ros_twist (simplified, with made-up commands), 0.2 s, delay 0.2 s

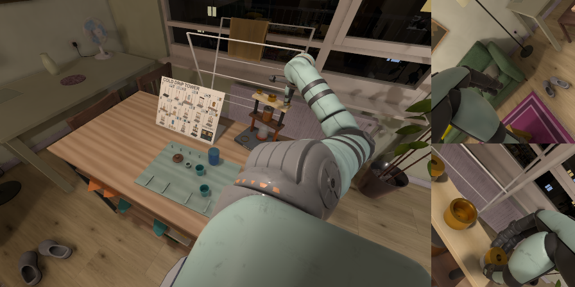R 55 -794 284, 0 1 -100, -5 -100 -1, 21, tips 13 22 104, 20 55 105, 6 57 105. L 461 318 527, 0 0 -100, -100 0 0, 81, tips 13 10 103, 18 -89 104, 3 -90 105. Base. Head -63 46. Camera 29 -73 698, 31 -62 -72, -89 -46 0

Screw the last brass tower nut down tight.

right_twist: {linear: {x: 0.000, y: 0.001, z: -0.002}, angular: {x: 0.00, y: 0.00, z: -1.89}}
right_gripper: {position: 0.005}
right_thumb: {thumb_x: 0.000, thumb_y: 0.000, thumb_z: 0.000}
right_index: {index_x: 0.000, index_y: 0.000, index_z: 0.000}
right_middle: {middle_x: 0.000, middle_y: 0.000, middle_z: 0.000}
left_twist: {linear: {x: 0.000, y: -0.002, z: 0.000}, angular: {x: 0.00, y: 0.00, z: 0.00}}
left_gripper: {position: 0.081}
left_thumb: {thumb_x: 0.000, thumb_y: 0.000, thumb_z: 0.000}
left_index: {index_x: 0.000, index_y: 0.000, index_z: 0.000}
left_middle: {middle_x: 0.000, middle_y: 0.000, middle_z: 0.000}
cmd_vel: {linear: {x: 0.000, y: 0.000}, angular: {z: 0.00}}
head: {pan: 0.00, tilt: 0.00}
